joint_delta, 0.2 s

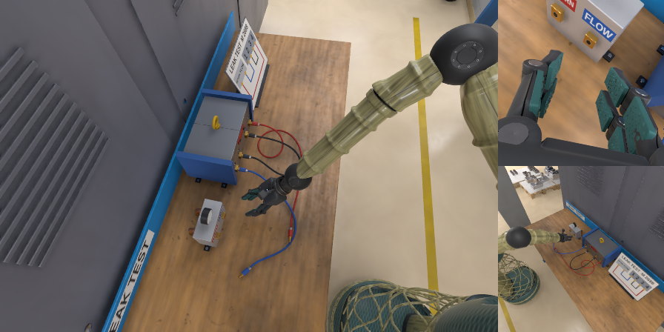R joints 130 35 18 111 -3 9 126, 813 -228 134, 59 38 -72, 54 -84 0, 52. Torso joints 713. Base. Camera 669 46 1066, 20 -40 -89, -94 -33 -6

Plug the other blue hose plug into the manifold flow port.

R474495552504470459458504 B500500500
